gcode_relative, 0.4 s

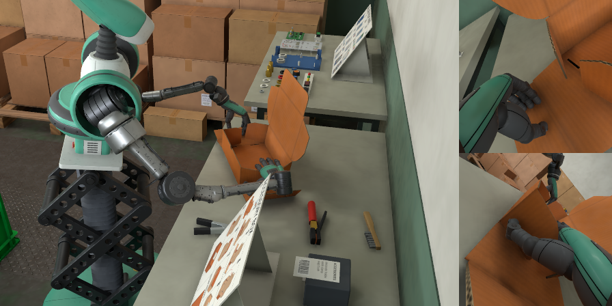R 547 -114 -1, 14 43 -89, -14 90 41, 63, tips 87 66 81, 26 136 105, 5 153 102, -18 145 97, -38 123 84. L 511 273 19, -1 -14 -99, -100 6 0, 31, tips 15 -23 125, 21 -69 126, 4 -70 125, -12 -71 122, -28 -73 109. Base. Camera 157 -1586 993, 15 86 -49, 99 -16 2

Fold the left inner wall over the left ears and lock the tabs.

T1 G91 G1 X0.0 Y0.0 Z0.0 A0.0 B0.0 C0.0 S68.8
T1 M100 (index) -1.0 15.9 -17.8
T1 M100 (little) -4.0 -5.1 5.8
T2 G91 G1 X-5.8 Y-1.0 Z21.9 A-4.6 B0.7 C-7.5 S31.5
T2 M100 (middle) 1.5 -0.3 0.7
